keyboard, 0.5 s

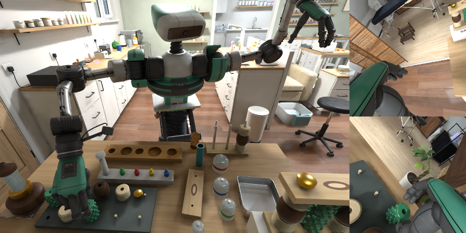R -256 445 287, -2 100 0, 29 0 -96, 47, tips 15 16 124, 24 78 125, 6 78 125, -10 40 66, -21 39 60. L 496 98 698, 0 100 0, -45 0 89, 96, tips 15 12 123, 21 -106 124, 4 -106 125, -13 -107 122, -28 -104 102. Base. Camera 530, -1 51 86, 100 2 0

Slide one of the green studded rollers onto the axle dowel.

R> f8 x4 thumb 0 3 0 index 0 -3 0 middle 0 -3 0
